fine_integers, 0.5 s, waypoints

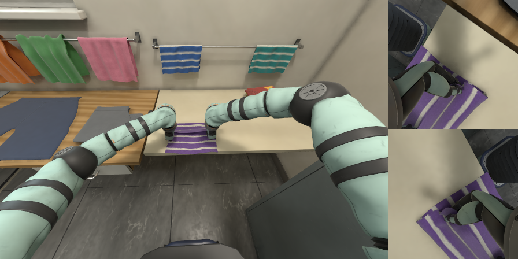R 654 -110 754, 78 11 -62, -61 -8 -79, 0, tips 13 34 105, 18 43 106, 4 40 106. L 653 83 757, 78 -11 -61, 61 -9 79, 0, tips 12 -31 105, 19 -41 105, 7 -40 106. Base. Head -3 34. Camera 205 -4 1271, 67 -4 -75, -5 -100 1
65376,-10970,75447,-17706,15452,-7545,0,1336,3364,10533,1814,4293,10568,389,3999,10562,65284,8317,75664,17755,15365,7528,0,1230,-3072,10549,1851,-4134,10529,653,-3974,10553,0,0,0,-504,6010

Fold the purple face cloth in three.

65409,-10956,75272,-17717,15453,-7550,0,1528,5620,9565,1612,2817,9882,417,3336,10173,65357,8301,75330,17763,15372,7523,0,1459,-5391,9643,1571,-2681,9845,448,-3268,10182,-16,2,3,-503,6006
